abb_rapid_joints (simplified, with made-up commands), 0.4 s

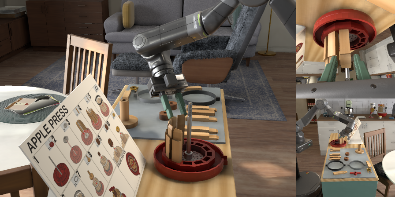R joints -13 58 53 32 103 42, 564 174 123, -62 39 -69, -53 -85 0, 33. Torso joints 506. Base. Camera 33 1027 561, 56 -75 -36, -80 -59 -1
MoveAbsJ [-12.7,58.3,53.5,31.7,103.0,41.8], v10, fine, tool0;
g_MoveTo 32.8;
Set_torso [506.4];
Set_base [0.0,0.0,0.0];

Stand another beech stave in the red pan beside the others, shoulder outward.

MoveAbsJ [-7.8,53.1,60.9,27.6,91.1,21.9], v150, fine, tool0;
